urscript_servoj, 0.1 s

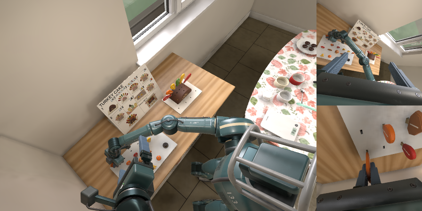R joints 83 9 -83 34 -86 66 -30, 692 -88 91, 26 33 -91, -78 62 0, 8. L joints 129 8 -55 44 -68 95 -144, 449 -24 651, 22 -74 -63, -51 -64 57, 110. Torso joints 378. Base. Camera 338 65 1114, 9 -47 -88, -100 -4 -8
servoj([1.4471, 0.1652, -1.4530, 0.5886, -1.5044, 1.1463, -0.5296]) # right
rq_move(236) # right
servoj([2.2589, 0.1398, -0.9556, 0.7717, -1.1803, 1.6637, -2.5145]) # left
rq_move(0) # left
set_torso([0.378])
set_base([0.000, 0.000, 0.0000])

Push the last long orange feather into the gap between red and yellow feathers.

servoj([1.4723, 0.1779, -1.4509, 0.6139, -1.5021, 1.1702, -0.5107]) # right
rq_move(242) # right
servoj([2.2591, 0.1406, -0.9554, 0.7737, -1.1801, 1.6635, -2.5131]) # left
set_base([0.000, 0.000, 0.0002])
